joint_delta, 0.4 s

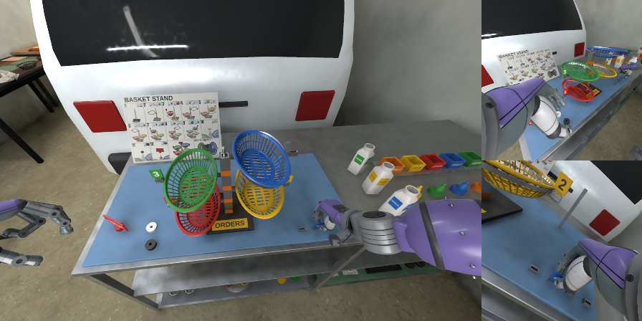R joints 88 74 -120 119 1 -43 97, 393 -298 833, 7 0 -100, 100 0 7, 5, tips 15 36 124, 24 56 125, 6 55 125, -10 40 66. L joints 78 110 -78 121 136 -42 -25, 310 327 1047, -17 -47 -87, -94 34 -1, 40, tips 15 -19 125, 24 -75 126, 6 -75 126, -10 -41 66. Torso joints 490. Base. Head -6 44. Camera 136 -9 1387, 72 -8 -69, -11 -99 0

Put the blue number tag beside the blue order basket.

R500500500500500500500495t500505499i499496499m500496499r500500500 L500500500500500500500501t500501500i500499500m500500500r500500500 B500500500 E499500
